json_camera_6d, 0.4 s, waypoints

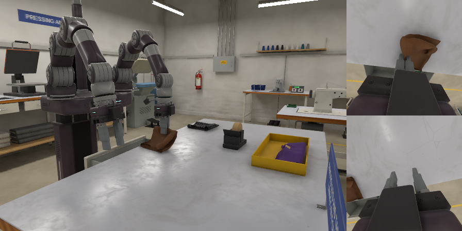R -189 90 761, 16 98 7, -59 16 -80, 44. L -38 70 1086, 1 99 16, -52 14 -84, 6. Base. Camera 1195, 0 -98 -19
{"right": {"position": [-0.189, 0.090, 0.761], "rotation": [0.794, -0.087, -0.602, -0.586, 0.155, -0.795], "gripper": 0.044}, "left": {"position": [-0.038, 0.070, 1.086], "rotation": [0.853, 0.074, -0.517, -0.523, 0.137, -0.841], "gripper": 0.006}, "base": [0.000, 0.000, 0.000]}

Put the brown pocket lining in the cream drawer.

{"right": {"position": [-0.189, 0.090, 0.761], "rotation": [0.794, -0.087, -0.602, -0.586, 0.155, -0.796], "gripper": 0.044}, "left": {"position": [-0.046, -0.024, 1.066], "rotation": [0.850, 0.024, -0.527, -0.524, 0.159, -0.837], "gripper": 0.007}, "base": [0.000, 0.000, 0.000]}
